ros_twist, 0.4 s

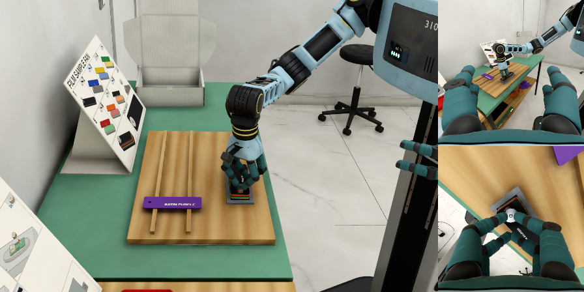R 505 -87 64, -7 -4 -100, 51 -86 0, 8, tips 18 -12 128, 19 12 129, -19 5 126, -19 -5 126. L 354 280 315, 23 -97 -7, -97 -22 -7, 112, tips 19 66 131, 19 -66 131, -19 -66 131, -19 66 131. Base. Camera 1024 788 719, -40 -78 -48, -90 44 3

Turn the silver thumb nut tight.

right_twist: {linear: {x: -0.001, y: 0.005, z: 0.000}, angular: {x: 0.00, y: -0.01, z: -0.31}}
right_gripper: {position: 0.000}
right_thumb: {thumb_x: 0.000, thumb_y: 0.000, thumb_z: 0.000}
right_index: {index_x: 0.000, index_y: 0.000, index_z: 0.000}
right_middle: {middle_x: 0.000, middle_y: 0.000, middle_z: 0.000}
right_ring: {ring_x: 0.000, ring_y: 0.000, ring_z: 0.000}
left_twist: {linear: {x: 0.000, y: 0.000, z: 0.000}, angular: {x: 0.00, y: 0.00, z: 0.00}}
left_gripper: {position: 0.112}
left_thumb: {thumb_x: 0.000, thumb_y: 0.000, thumb_z: 0.000}
left_index: {index_x: 0.000, index_y: 0.000, index_z: 0.000}
left_middle: {middle_x: 0.000, middle_y: 0.000, middle_z: 0.000}
left_ring: {ring_x: 0.000, ring_y: 0.000, ring_z: 0.000}
cmd_vel: {linear: {x: 0.000, y: 0.000}, angular: {z: 0.000}}
